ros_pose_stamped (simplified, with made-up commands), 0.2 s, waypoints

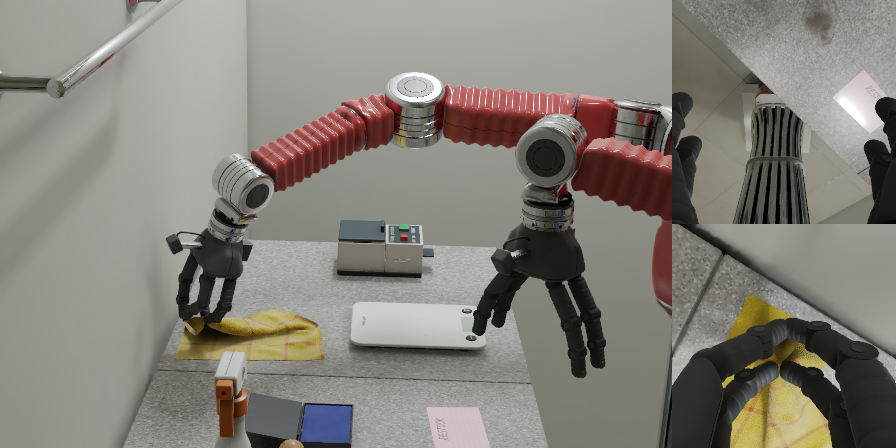R 606 -646 936, 18 -30 -94, -23 -94 25, 0, tips 18 -3 147, 18 6 148, -18 3 147, -18 -11 147. L 549 -26 1089, 0 0 -100, 0 -100 0, 126, tips 18 74 147, 18 -74 147, -18 -74 147, -18 74 147. Camera 1556 706 1656, -64 -69 -33, -74 67 2
right_pose: {position: {x: 0.6056, y: -0.6459, z: 0.9355}, orientation: {x: 0.979, y: -0.105, z: 0.105, w: 0.140}}
right_gripper: {position: 0.0000}
right_thumb: {thumb_x: 0.0184, thumb_y: -0.0026, thumb_z: 0.1466}
right_index: {index_x: 0.0184, index_y: 0.0061, index_z: 0.1483}
right_middle: {middle_x: -0.0184, middle_y: 0.0032, middle_z: 0.1465}
right_ring: {ring_x: -0.0184, ring_y: -0.0114, ring_z: 0.1468}
left_pose: {position: {x: 0.5493, y: -0.0261, z: 1.0890}, orientation: {x: -1.000, y: 0.000, z: 0.001, w: 0.000}}
left_gripper: {position: 0.1261}
left_thumb: {thumb_x: 0.0184, thumb_y: 0.0740, thumb_z: 0.1466}
left_index: {index_x: 0.0184, index_y: -0.0741, index_z: 0.1465}
left_middle: {middle_x: -0.0184, middle_y: -0.0741, middle_z: 0.1465}
left_ring: {ring_x: -0.0184, ring_y: 0.0741, ring_z: 0.1465}

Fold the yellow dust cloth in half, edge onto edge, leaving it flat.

right_pose: {position: {x: 0.6109, y: -0.6440, z: 0.9301}, orientation: {x: 0.980, y: -0.087, z: 0.107, w: 0.141}}
right_thumb: {thumb_x: 0.0184, thumb_y: 0.0302, thumb_z: 0.1227}
right_index: {index_x: 0.0184, index_y: -0.0419, index_z: 0.1085}
right_middle: {middle_x: -0.0184, middle_y: -0.0397, middle_z: 0.1106}
right_ring: {ring_x: -0.0184, ring_y: 0.0342, ring_z: 0.1129}
left_pose: {position: {x: 0.5489, y: -0.0261, z: 1.0892}, orientation: {x: -1.000, y: 0.000, z: 0.001, w: 0.000}}
